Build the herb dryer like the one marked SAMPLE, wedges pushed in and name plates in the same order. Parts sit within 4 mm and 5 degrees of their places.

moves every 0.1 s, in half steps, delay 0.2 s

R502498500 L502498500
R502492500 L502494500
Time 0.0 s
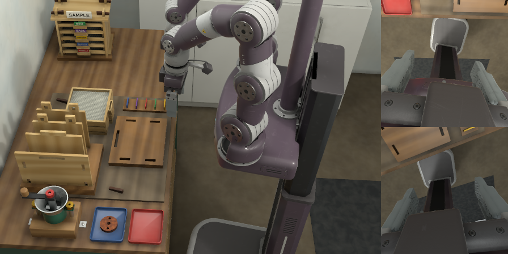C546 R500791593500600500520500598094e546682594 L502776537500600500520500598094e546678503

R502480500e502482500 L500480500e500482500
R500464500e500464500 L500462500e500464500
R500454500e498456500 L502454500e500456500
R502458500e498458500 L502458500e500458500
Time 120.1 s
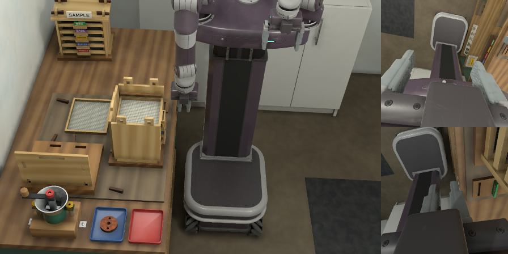C546 R509846607501599517400500503021e508720598 L584765596500600500400500503094e611670647

R444502561
R421498530e428500534 Le500502500
R401496509
R392494503e450498504 Le499494498
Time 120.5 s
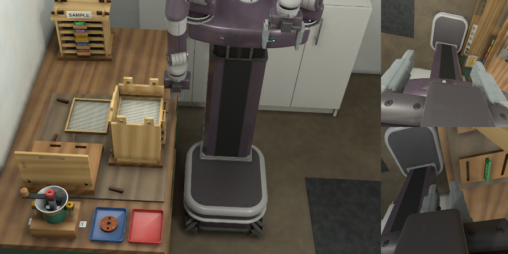C546 R498847620502599516400501503021e498721612 L584765596499600500400499503094e611670647

R391494500
R397494502
R405496502
R428496501
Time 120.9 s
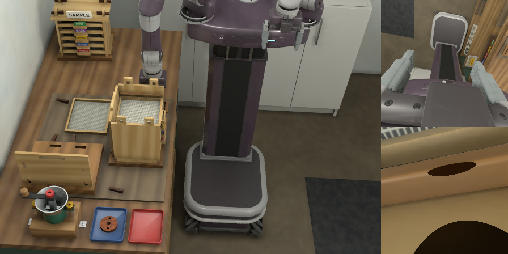C546 R475846619502599516400501503021e480721615 L584765596500600500400500503094e610669646

R452496501
R477496501
hold
hold
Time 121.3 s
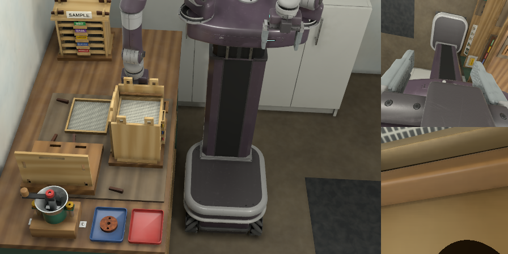C546 R463846619501599517400501503021e471721616 L584765596500600500400500503094e611669646

hold
hold
hold
hold
hold
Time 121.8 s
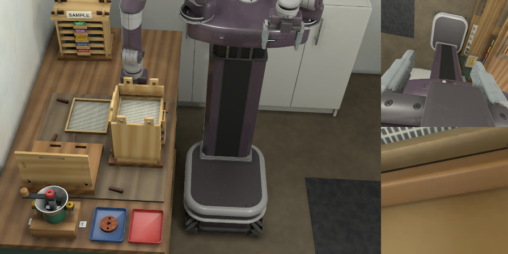C546 R463846619501599517400500503021e472721616 L584765596500600500400500503094e610669646

hold
R501516502
R503532505
R502540507
R502538509500500500500
R502532507
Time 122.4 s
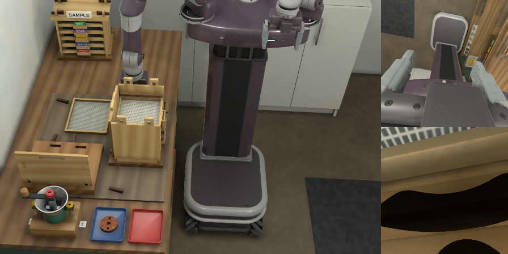C546 R463851620501599517400500503021e471726616 L584765596500600500400500503094e611669646

R503526505
R501520504
R503516505
R501508502
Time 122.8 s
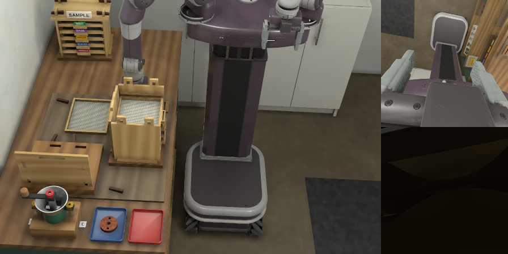C546 R463858621501598517400501503021e470733617 L584765596500600500400500503094e611669646

R500502500
hold
R502498500500500500480
hold
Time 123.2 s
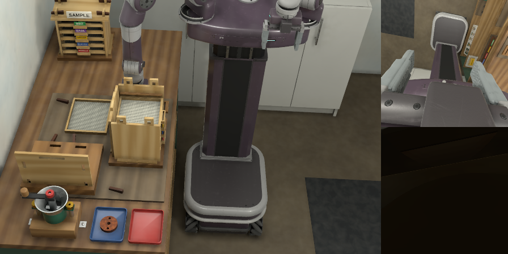C546 R463860621501599517400501503021e470734617 L584765596500600500400500503094e611669646

R502500500
hold
hold
hold
R501482502
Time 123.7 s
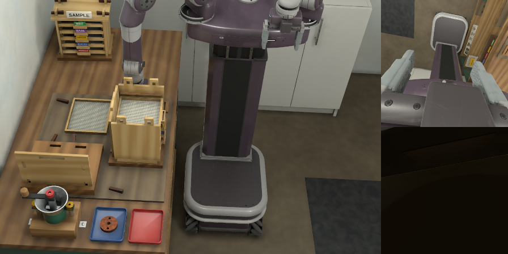C546 R463859621501599517400501503003e470734617 L584765596500600500400500503094e610669646

R504462501
R516456500
R533460500
R562472500
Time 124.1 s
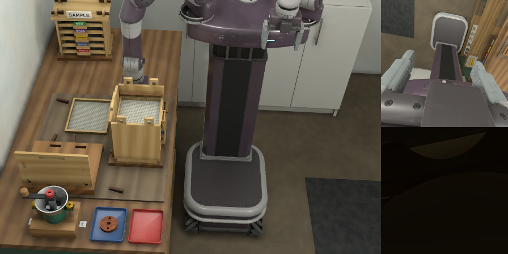C546 R464854621501599517400500503003e472728617 L584765596500600500400500503094e610669646

R588486501
R605492501
R611494500e578492484
R615494499e578492474 Le500500500
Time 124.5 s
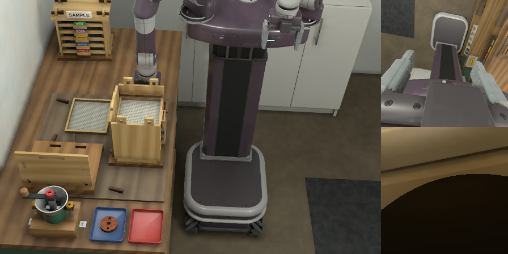C546 R481850621500598518400500503003e485724616 L584765596500600500400500503094e610669646

R612494498e581492470
R596492484e571492460 Le500500500
R578488467e559488442 Le500502500
R549484440e536486418 Le501504502
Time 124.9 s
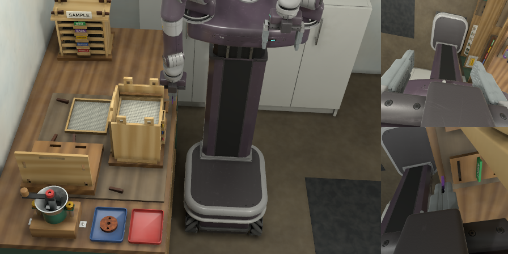C546 R503848619500598517400499503003e503722610 L584765596500600500400500503094e610669646

R523478413500500500500e518480401 Le501504502
R503466402501500504500e515468405 Le501504502
R495452402502500511500e520456427 Le500504502
R488436413504500517500e528446461 Le500504500
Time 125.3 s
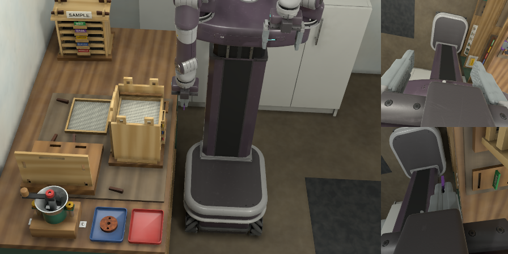C546 R509843603499598518400498503003e510717593 L584765596500600500400500503094e611670646

R484424422507500524500 Le499494498
R482418428508500527500
R482420430506500526500
R475438441505500524500
